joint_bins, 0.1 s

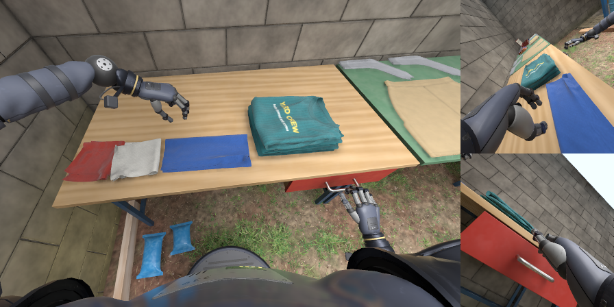R joints -26 4 45 82 136 -60 -121, 331 -459 729, 87 4 -50, 50 2 87, 0, tips 64 96 80, 23 81 105, 4 84 111, -13 79 106, -29 74 105. L joints 93 45 -102 83 138 -51 -65, 576 133 958, 3 -21 -98, -13 97 -21, 34, tips 15 -22 124, 23 -71 125, 6 -71 125, -10 -40 66, -21 -39 59. Torso joints 671. Base. Head -5 55. Camera 122 -7 1371, 57 -5 -82, -9 -100 0

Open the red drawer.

132 129 127 124 127 128 126 0 128 128 128 128 128 128 128 128 128 128 128 128 128 129 128 128 128 128 128 128 128 128 90 128 128 128 128 128 128 128 128 128 128 128 128 128 128 128 128 128 128 128 128 128
